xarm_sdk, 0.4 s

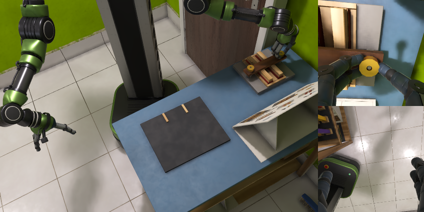R 598 -220 135, 2 0 -100, 45 -89 1, 126, tips 0 -75 146, 12 74 147, -12 74 147. L 124 752 84, 0 0 -100, -48 88 0, 20, tips 0 18 144, 12 -20 146, -12 -18 145. Base. Camera 1111 340 1122, -55 -12 -82, -5 99 -11
right.set_servo_cartesian([598.4, -220.0, 134.9, 179.4, -1.2, 26.6])
right.set_gripper_position(850)
right.move_thumb(0.0, -74.9, 145.6)
right.move_index(11.5, 73.7, 146.7)
right.move_middle(-11.5, 73.6, 146.7)
left.set_servo_cartesian([124.4, 752.2, 84.0, 179.8, 0.1, -151.2])
left.set_gripper_position(138)
left.move_thumb(0.0, 18.2, 144.4)
left.move_index(11.5, -20.2, 146.5)
left.move_middle(-11.5, -18.4, 145.3)
base.move(0.0, 0.0, 0.0)

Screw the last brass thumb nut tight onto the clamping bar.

right.set_servo_cartesian([598.1, -220.3, 135.0, 179.4, -1.3, 26.6])
left.set_servo_cartesian([123.7, 750.0, 85.3, 179.5, 0.1, -152.5])
left.set_gripper_position(127)
left.move_thumb(0.0, 19.3, 144.4)
left.move_index(11.5, -20.4, 146.2)
left.move_middle(-11.5, -19.0, 145.3)
base.move(-0.1, 0.1, 0.0)
